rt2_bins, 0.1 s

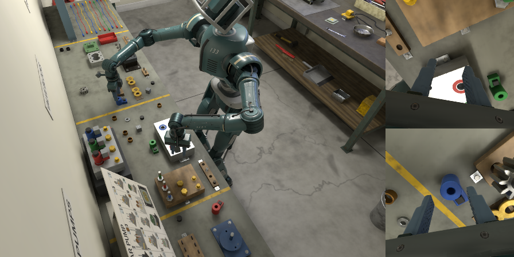R 575 -240 68, 0 0 -100, -47 -88 0, 52. L 438 324 119, -1 -1 -100, 79 -61 0, 42. Base. Camera 729 1041 1160, -30 -59 -75, -90 44 1

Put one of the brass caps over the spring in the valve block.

0 128 128 128 128 128 128 134 135 145 126 127 128 146 158 128 128 128
